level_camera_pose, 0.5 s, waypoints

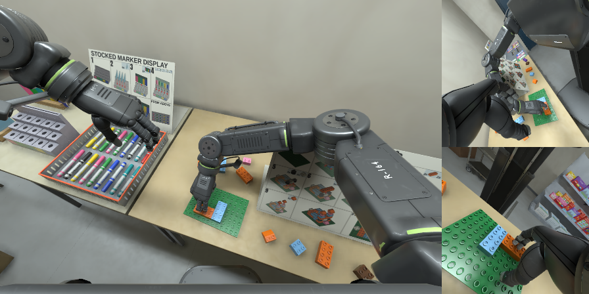R -41 567 230, 2 100 7, -39 7 -92, 55, tips 13 7 105, 20 75 106, 5 74 107, -8 34 56, -18 33 50. L -166 262 216, 0 100 -1, -100 0 8, 51, tips 12 -7 104, 20 -71 105, 5 -71 105, -8 -34 56, -18 -33 50. Base. Head 0 52. Camera 611, 0 78 62, 100 0 0
R490642308502600507461507408055t500500500i500500500m500500500r500500500l500500500 L458566304500600499400500508051t500500500i500500500m500500500r500500500l500500500 B500500500 E500500

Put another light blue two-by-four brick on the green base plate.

R493627309504600507452508412052i500496499m501498498 L473588318500600500400500508052t500499500r500500499l500500499 E501501
